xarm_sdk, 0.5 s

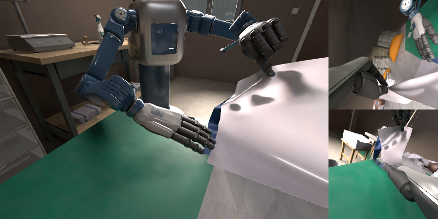R 784 -175 674, -3 22 -98, 46 87 18, 40, tips 79 147 106, 38 204 137, 5 213 150, -25 206 138, -57 175 121. L 853 113 939, 75 12 -65, -48 78 -41, 0, tips 18 -57 177, 24 -74 179, 9 -64 89, -14 -61 80, -31 -59 72. Camera 1182 -334 1062, -83 27 -49, 31 95 0
right.set_servo_cartesian([783.9, -174.7, 674.4, 169.6, -7.1, 153.1])
right.set_gripper_position(247)
right.move_thumb(78.7, 147.4, 106.0)
right.move_index(37.8, 203.9, 137.2)
right.move_middle(5.3, 212.9, 150.3)
right.move_ring(-24.8, 205.7, 138.3)
right.move_little(-56.8, 174.8, 120.6)
left.set_servo_cartesian([852.6, 113.2, 939.0, -147.5, 40.1, -126.1])
left.set_gripper_position(0)
left.move_thumb(17.7, -56.7, 177.4)
left.move_index(24.1, -73.9, 178.6)
left.move_middle(8.9, -64.4, 89.0)
left.move_ring(-14.2, -61.3, 79.7)
left.move_little(-31.1, -59.2, 72.4)

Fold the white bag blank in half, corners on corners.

right.set_servo_cartesian([784.0, -161.6, 657.5, 169.5, -7.8, 151.4])
right.set_gripper_position(259)
right.move_index(37.6, 203.4, 137.4)
right.move_middle(6.3, 217.3, 145.5)
right.move_ring(-25.5, 205.1, 138.3)
left.set_servo_cartesian([852.5, 113.2, 938.9, -147.5, 40.1, -126.1])
left.move_thumb(22.8, -70.7, 173.4)
left.move_index(25.8, -58.6, 173.5)
left.move_middle(8.9, -64.5, 89.0)
left.move_ring(-14.4, -61.7, 79.3)
left.move_little(-30.4, -58.8, 72.3)
